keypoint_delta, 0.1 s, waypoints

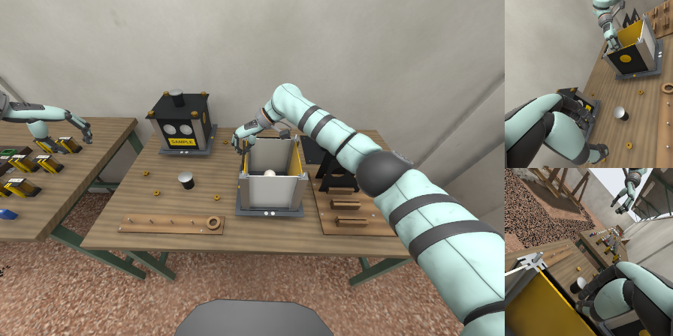R -33 399 436, -15 99 -2, -99 -15 -7, 0, tips 14 33 104, 17 46 105, 3 45 105. L -411 272 323, 0 100 0, -60 0 -80, 34, tips 13 -16 104, 18 -63 106, 3 -62 105. Base. Head 2 42. Camera 1394, 0 74 67, 100 0 0

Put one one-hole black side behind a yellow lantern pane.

R501490500508501501494499500t500495499i500505499m500506499 L501500500496500496502500504t500500500i500500500m500500500 B500500500 E501500
